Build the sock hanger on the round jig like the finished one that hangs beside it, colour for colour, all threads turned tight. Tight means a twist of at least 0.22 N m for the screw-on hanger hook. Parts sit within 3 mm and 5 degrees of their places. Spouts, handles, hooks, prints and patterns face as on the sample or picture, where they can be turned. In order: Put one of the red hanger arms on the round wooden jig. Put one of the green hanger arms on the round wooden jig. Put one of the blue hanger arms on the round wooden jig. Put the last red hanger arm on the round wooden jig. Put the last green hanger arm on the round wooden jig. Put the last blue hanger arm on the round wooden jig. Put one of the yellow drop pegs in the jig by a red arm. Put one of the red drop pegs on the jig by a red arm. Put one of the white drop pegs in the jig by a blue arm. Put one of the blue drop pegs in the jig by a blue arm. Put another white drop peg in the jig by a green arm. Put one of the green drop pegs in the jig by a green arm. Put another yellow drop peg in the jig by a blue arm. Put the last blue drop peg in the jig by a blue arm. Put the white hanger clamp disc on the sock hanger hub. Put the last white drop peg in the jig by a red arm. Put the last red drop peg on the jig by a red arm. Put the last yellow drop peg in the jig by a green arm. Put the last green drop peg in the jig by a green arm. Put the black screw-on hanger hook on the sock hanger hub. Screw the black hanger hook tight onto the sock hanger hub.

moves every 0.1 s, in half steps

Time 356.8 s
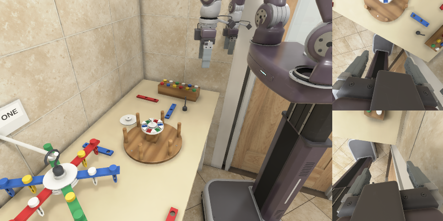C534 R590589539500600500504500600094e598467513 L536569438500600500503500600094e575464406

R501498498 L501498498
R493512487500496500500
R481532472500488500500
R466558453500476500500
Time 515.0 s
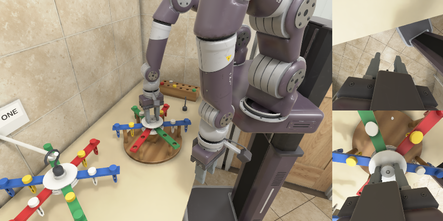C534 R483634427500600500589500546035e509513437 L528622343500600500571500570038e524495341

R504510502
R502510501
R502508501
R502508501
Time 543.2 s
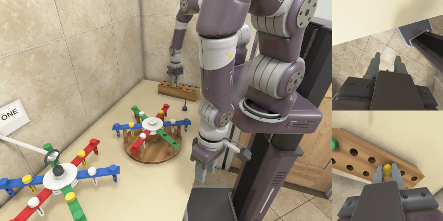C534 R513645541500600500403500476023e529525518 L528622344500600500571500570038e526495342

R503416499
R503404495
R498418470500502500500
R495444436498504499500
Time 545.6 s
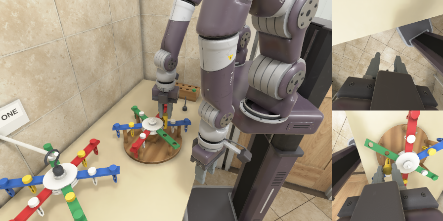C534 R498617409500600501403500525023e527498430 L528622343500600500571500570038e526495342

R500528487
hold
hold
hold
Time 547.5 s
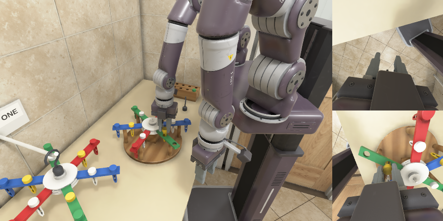C534 R498634407501600501403501526023e519512423 L528622343500600500571500570038e526495342

R501532503
R502512501
hold
hold
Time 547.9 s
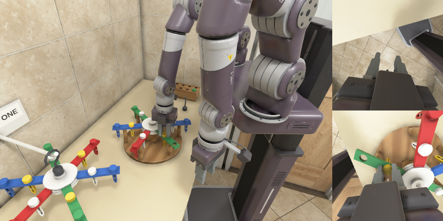C534 R498638407500600501403500526023e518516422 L528622343500600500571500570038e526495342

hold
R501498503499500502511
hold
hold
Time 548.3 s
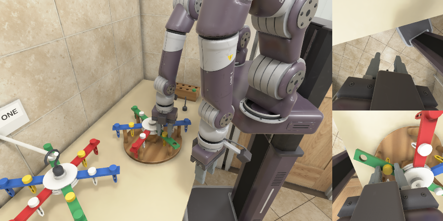C534 R498638407500600500403500526034e518516422 L528622343500600500571500570038e526495342

hold
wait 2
R504480505
R507462513498500499500
R519464546
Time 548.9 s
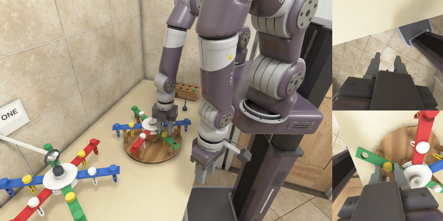C534 R498636408500600500403500526034e519512424 L528622343500600500571500570038e526495342

R533480580
R542492605
R547500619
R549504627e496490577
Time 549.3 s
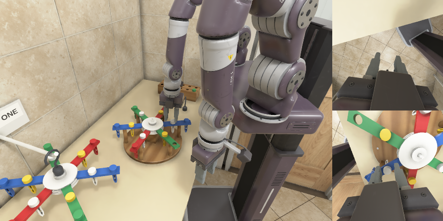C534 R506632429500600499403500526034e519506436 L528622343500600500571500570038e526495342

R549506627e501496586 Le504500502
R552504626500502500500
R553504624
R549504622
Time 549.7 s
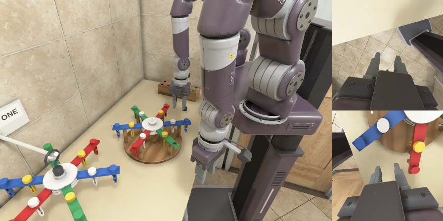C534 R516633455500600499404500527034e519506457 L528622343500600500571500570038e526495342

R549504622
R549504622
R548504624503502499500
R547504623
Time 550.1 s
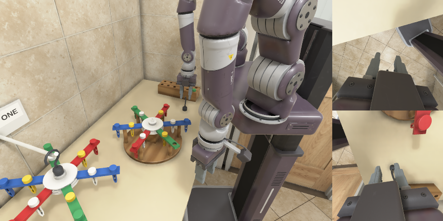C534 R526634482500600498404500527034e526507483 L528622344500600500571500570038e526495342

R547506623
R547506623
R547504623
R546506620e559510578
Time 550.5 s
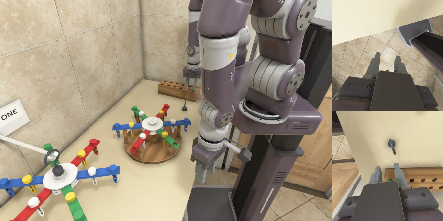C534 R535635505500600499404501527034e540508504 L528622344500600500571500570038e526495342

R542510614e543512587 Le496500498
R530516590
R519520559
R509512531
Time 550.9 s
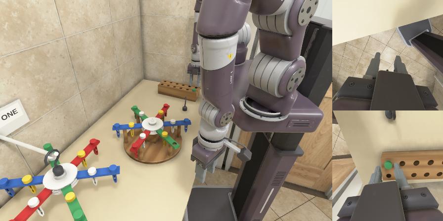C534 R544639526500600499404501527034e547513518 L528622344500600500571500570038e526495342

Re502504510
hold
hold
R500518500
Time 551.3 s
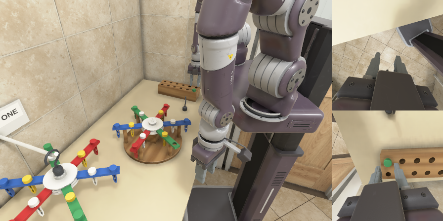C534 R544640528500600500404500527034e547513519 L528622344500600500571500570038e526495342

R500538500
R500540500
R501532498
R501518498
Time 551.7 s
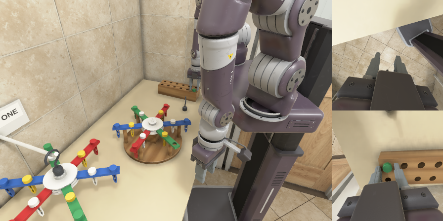C534 R544648528500600500404501527034e547521519 L528622344500600500571500570038e526495342

hold
hold
hold
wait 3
R501498498
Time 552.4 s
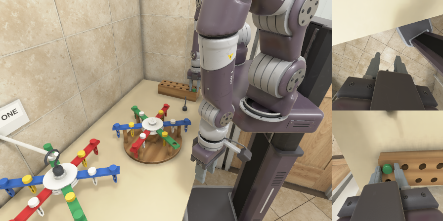C534 R544649528500600500404500527034e547522519 L528622344500600500571500570038e526495342

hold
hold
R501498498500500500466
hold
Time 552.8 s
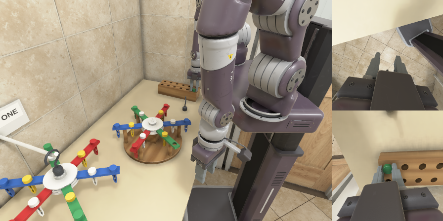C534 R544648528500600500404500528023e547522519 L528622344500600500571500570038e526495342

hold
hold
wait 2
R501478498
R501454498
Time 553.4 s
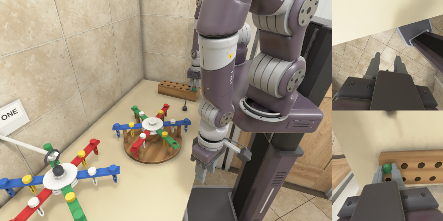C534 R544645528500600500404500527023e547520518 L528622344500600500571500570038e526495342

R501426498
R501408498
R493404483499502502500
R484412458499506502500
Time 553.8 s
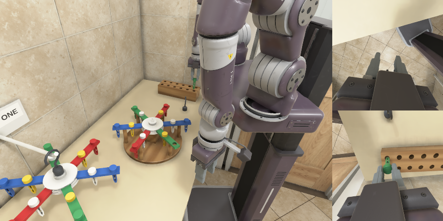C534 R543627526500600501404499529023e549504512 L528622344500600500571500570038e526495342

R470432428498508499500
R455452400498510499500
R445472384498512499500
R443484379497512501500
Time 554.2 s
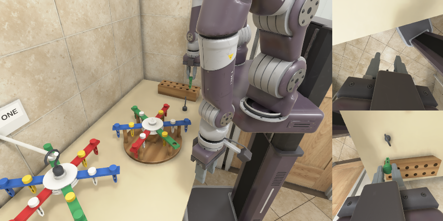C534 R533618504500600501407500536023e543493496 L528622344500600500571500570038e526495342

R444492377497514501500
R449496377498516499500
R451494378500516500500e469496394 Le498500499
R451490378500516500500
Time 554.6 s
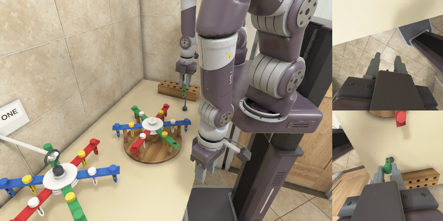C534 R522618478499600501411499546023e529491478 L528622344500600500571500570038e526495342

R457490374498516499500
R459490371497516501500
R464490369497516501500
R469488369497518501500
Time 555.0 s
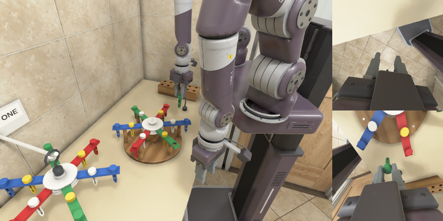C534 R515618451500600502417499556023e521491454 L528622344500600500571500570038e526495342

R472490366497516501500
R476492364496516500500
R481492362498514499500e598528458 Le502500501
R481488362498514499500
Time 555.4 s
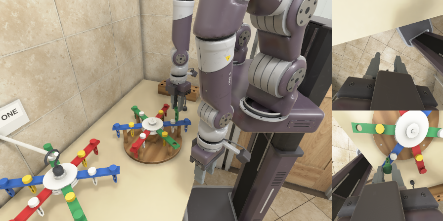C534 R511618423501600498423503564023e522491434 L528623343500600500571499570038e525495342

R488490361504514502500
R489490359507514504500
R492508388502510501500
R493520427
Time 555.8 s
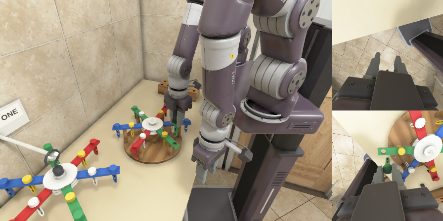C534 R509618398500600502429499570023e533499424 L528622343500600500571500570038e526495342

R494518463
R499508488497502501500
hold
hold
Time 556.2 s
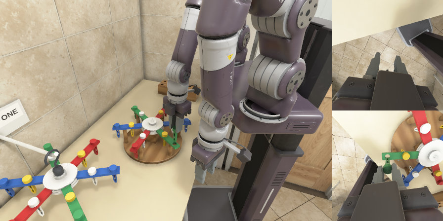C534 R508620395500600500430500571023e532502421 L528622344500600500571500570038e526495342

hold
hold
R497504501
R496512500
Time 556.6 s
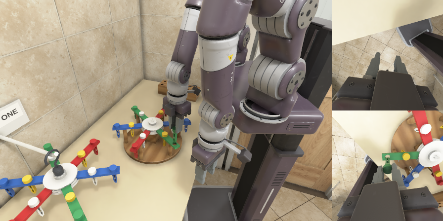C534 R508620395500600501430499571023e532502420 L528622343500600500571500570038e526495342

R497532501
R500548500
R502556501
R502554501
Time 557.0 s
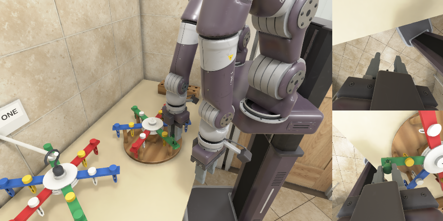C534 R508631394500600501430499571023e529510417 L528622343500600500571500570038e526495342

R501534503
hold
hold
hold
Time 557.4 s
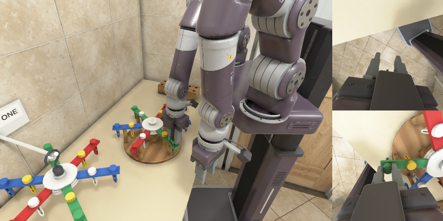C534 R507634394500600500430500571023e527513416 L528622343500600500571500570038e526495342

hold
hold
hold
R503498504
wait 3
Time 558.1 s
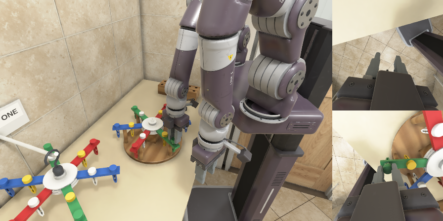C534 R507634394500600500430500571023e528513416 L528622343500600500571500570038e526495342

R502514501
R502528501
R501522503
hold
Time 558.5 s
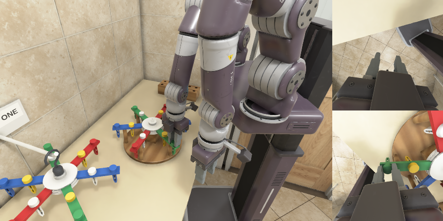C534 R508638394500600501430499571023e526516414 L528622343500600500571500570038e526495342

hold
R504500502
R504500502500500500511
hold
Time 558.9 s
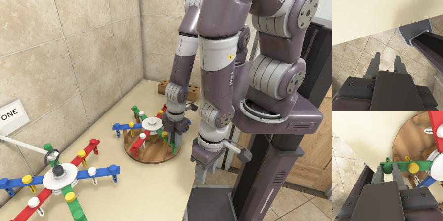C534 R507638394500600500430500571025e526516414 L528622343500600500571500570038e526495342

hold
hold
hold
hold
R500480504
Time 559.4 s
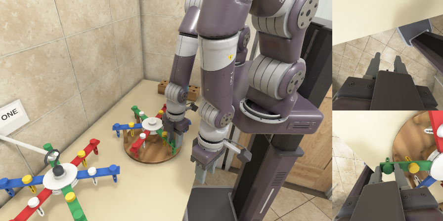C534 R508638395500600501430500571034e526516414 L528622343500600500571500570038e526495342

R501462512498506499503
R500464543498520499500
R500476579500534500500
R500486606500552500500
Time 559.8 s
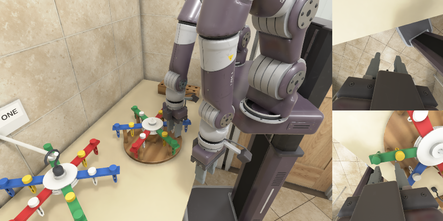C534 R507632403500600500440500580037e526509421 L528622343500600500571500570038e526495342

R498494621500566500500
R497498627502578501500
R501500629502586501500
R510500629503594499500
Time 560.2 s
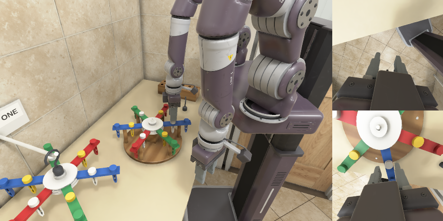C534 R506631432500600499499501600037e521506437 L528622343500600500571500570038e526495342

R515500627503598499500
R523500626502598501500
R531500624502598501500
R539500621500596500500
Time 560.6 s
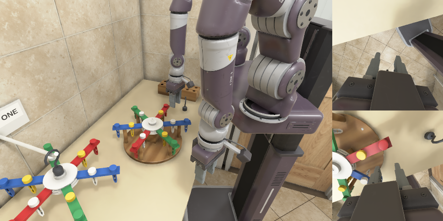C534 R511631459500600500565500576037e520504457 L528622344500600500571500570038e526495342

R548502617500594500500
R554504613500590500500
R555506612500584500500
R553514606501574503500
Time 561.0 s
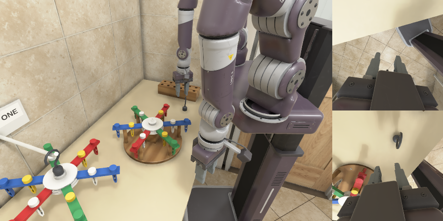C534 R521631484500600500597500522037e528504478 L528622344500600500571500570038e526495342

R550524595501562503500
R535534568500542500500
R518534539501526498500
R506522514503512499500
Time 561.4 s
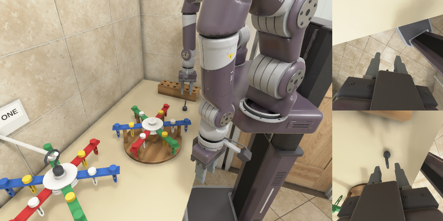C534 R528638497500600499600500495037e531510494 L528622344500600500571500570038e526495342

R501506503
Re533506472
Re533504472
Re528504476
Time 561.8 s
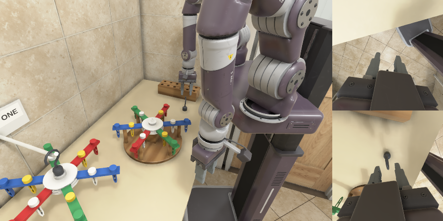C534 R528638497500600500600500494037e532511494 L528622344500600500571500570038e526495342

hold
hold
R500512500
R498528499
R500562500
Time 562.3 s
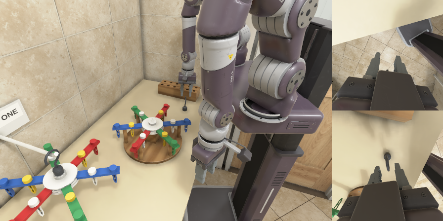C534 R528641497500600500600500494037e530514495 L528622344500600500571500570038e526495342

R499590502
R502584501
R503556499
R501526498
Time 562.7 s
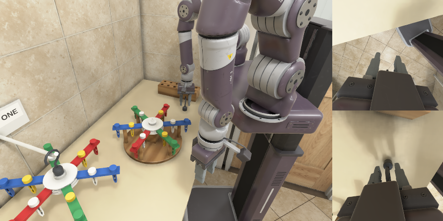C534 R527658497500600500600500494037e525531499 L528622344500600500571500570038e526495342

hold
R503500499
hold
R502498501500502500463
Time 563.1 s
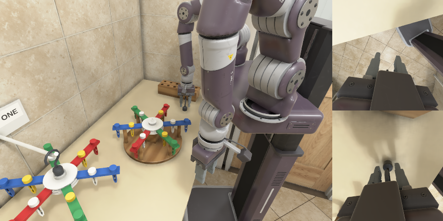C534 R528659497500600500600500494037e525532499 L528622344500600500571500570038e526495342

hold
hold
hold
hold
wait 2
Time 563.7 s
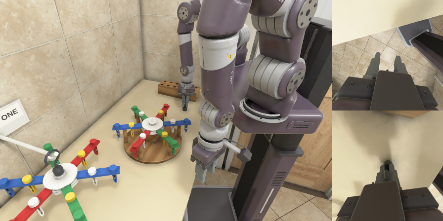C534 R527659497500600500600500493011e525532499 L528622344500600500571500570038e526495342

Re485504517
Re472502528
Re464506531 Le502500501
Re459508535 Le504500502
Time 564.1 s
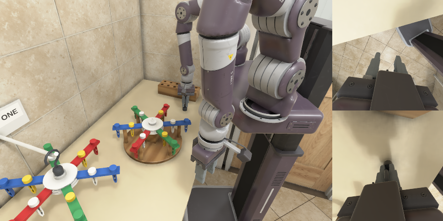C534 R527659497500600500600500493011e521532502 L528622344500600500571500570038e526495342

R500500500
R500494500499498502500
R501474498499492502500
R501450494500478500500
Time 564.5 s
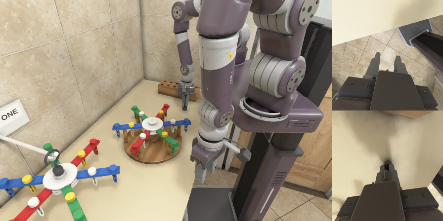C534 R527657497500600500600500496011e519530505 L528622344500600500571500570038e526495342

R493422483500450500500
R483406468500426500500
R472408454500410500500
R467422442498402499500
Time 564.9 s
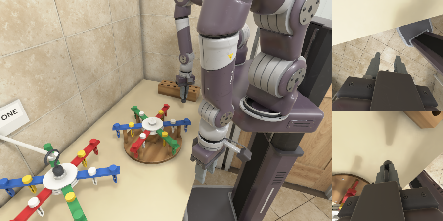C534 R523639491499600501590500543011e520512493 L528622344500600500571500570038e526495342

R463440436498400499500
R461454435498398499500
R460464434498398499500
R460470434498398499500
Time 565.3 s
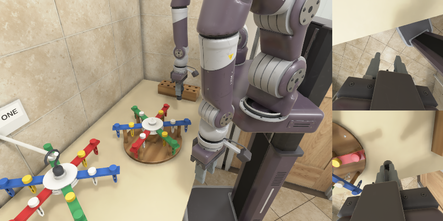C534 R515628477500600500537500593011e519501476 L528622344500600500571500570038e526495343

R458476433497398501500
R460480434499400502500
R461486432500402500500
R465490437498408499500
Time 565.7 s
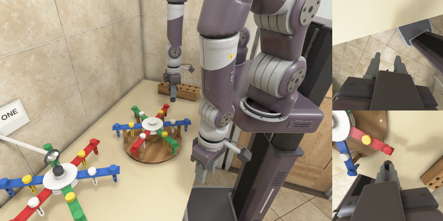C534 R506623463500600501465499594011e516497462 L528622344500600500571500570038e526495343

R476494456498434499500
R486498475497462501500
R493498483499474502500
R494496486500476500500
